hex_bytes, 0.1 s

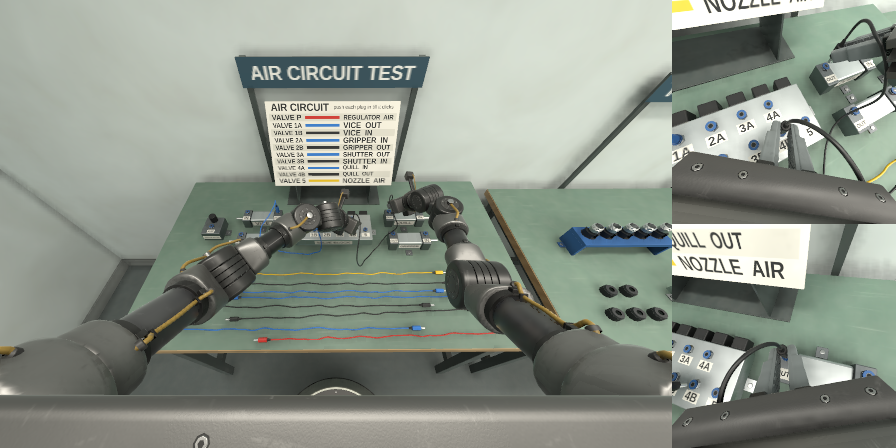R 214 682 633, -27 77 58, 90 0 43, 12. L 56 684 547, 38 76 52, 81 0 -59, 12. Base. Head 0 52. Camera 777, 0 78 62, 100 0 0

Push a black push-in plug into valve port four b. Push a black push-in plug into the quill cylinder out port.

7D57FF832800800800FFF7D7803838800800800FFF800800800800800
